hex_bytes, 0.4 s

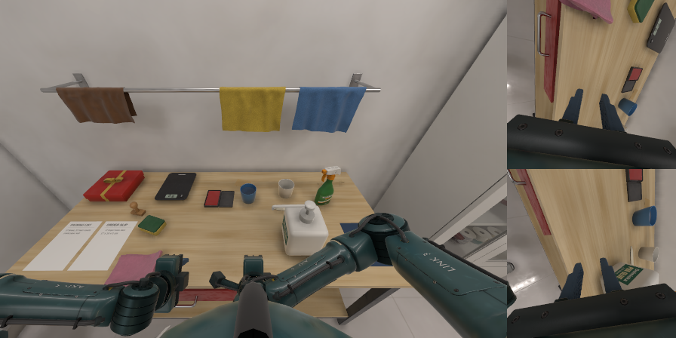R -2 541 212, -1 79 62, 0 -62 79, 30. L -209 544 214, 0 79 61, 1 -61 79, 30. Base. Head 0 38. Camera 1427, 0 62 79, 100 0 0

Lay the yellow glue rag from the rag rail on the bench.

7809E56D57B97FF7FDA4B777A156F67BA8047FFA55800800800800800
